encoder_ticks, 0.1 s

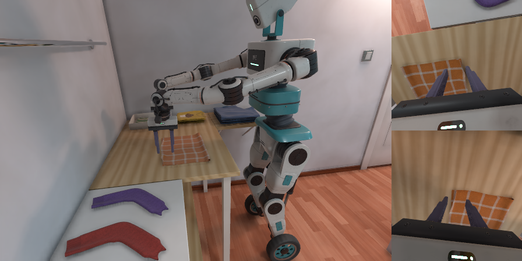R joints 75 11 -75 37 74 -81 -65, 636 -152 858, 4 7 -100, -100 0 -4, 56. L joints 75 11 -79 42 76 -81 -60, 624 130 858, 4 -6 -100, 100 -1 4, 56. Torso joints 399. Base. Camera 563 1003 1322, -9 -91 -40, -99 13 -6
2898,2170,1193,2471,2893,1121,1310,56,2904,2175,1151,2531,2918,1125,1361,56,399,0,0,2048

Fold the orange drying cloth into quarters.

2899,2164,1193,2459,2893,1123,1303,56,2904,2171,1151,2521,2918,1126,1356,56,399,2,0,2049
